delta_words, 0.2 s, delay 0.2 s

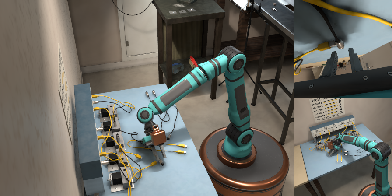R 18 1244 1190, 32 65 -69, 91 0 42, 28. Base. Camera 1283, -2 59 81, 100 4 0

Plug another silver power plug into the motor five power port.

R right 6 down 16 near 15 tipaway 0 B500500500
